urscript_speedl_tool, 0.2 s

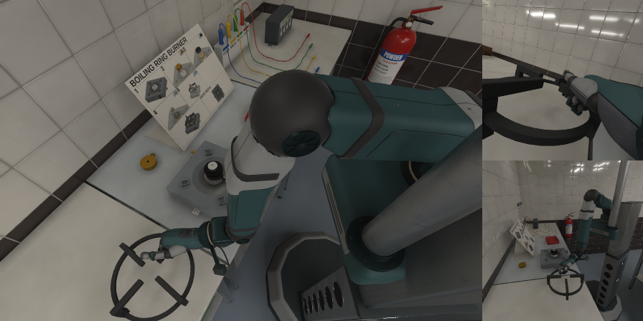R -218 650 143, -52 77 -37, -85 -42 31, 0, tips 54 100 78, 23 43 58, 5 45 63. Base. Camera 705, -2 81 58, 100 3 0

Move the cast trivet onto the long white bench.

speedl(in_tool([-0.058, -0.018, 0.084, 0.01, -0.02, -0.01]), a=5)
rq_move(255)
set_thumb([0.000, 0.000, 0.000])
set_index([0.000, 0.000, 0.000])
set_middle([0.000, 0.000, 0.000])
set_base([0.000, 0.000, 0.00])
